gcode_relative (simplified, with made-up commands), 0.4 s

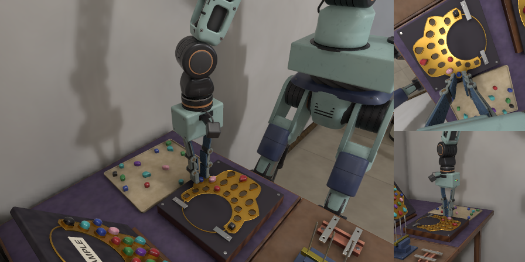R 484 -104 56, 0 0 -100, 98 -18 0, 18. Base. Camera 843 246 494, -60 -59 -54, -69 72 -3

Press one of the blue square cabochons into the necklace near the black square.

G91 G1 X5.5 Y-5.1 Z9.3 A0.0 B0.0 C-0.3 S17.7
